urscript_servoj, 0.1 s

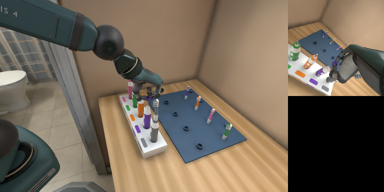R joints 43 -7 122 27 0, 399 -293 174, 0 0 -100, 73 -68 0, 5, tips 18 32 106, 18 60 108, 7 45 64. Torso joints 516. Base. Camera 53 -459 485, 70 38 -61, 49 -87 2
servoj([0.7466, -0.1171, 2.1339, 0.4772, -0.0015])
rq_move(241)
set_thumb([0.018, 0.032, 0.106])
set_index([0.018, 0.060, 0.108])
set_middle([0.007, 0.045, 0.064])
set_torso([0.516])
set_base([0.000, 0.000, 0.0000])

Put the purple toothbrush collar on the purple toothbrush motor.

servoj([0.7499, -0.1176, 2.1345, 0.4803, -0.0052])
rq_move(252)
set_thumb([0.018, 0.034, 0.105])
set_index([0.019, 0.056, 0.106])
set_base([0.000, 0.000, -0.0001])
